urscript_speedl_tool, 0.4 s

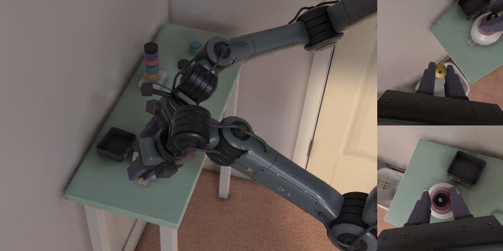R -89 1008 936, -56 82 -11, -20 0 98, 39. L -96 922 770, -51 84 19, 82 41 39, 22. Base. Camera 1094, 0 71 70, 100 -1 0

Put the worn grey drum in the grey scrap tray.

speedl(in_tool([0.000, 0.000, 0.000, 0.00, 0.00, 0.00]), a=5) # right
rq_move(210) # right
speedl(in_tool([0.000, 0.000, 0.000, 0.00, 0.00, 0.00]), a=5) # left
rq_move(255) # left
set_base([0.000, 0.000, 0.000])
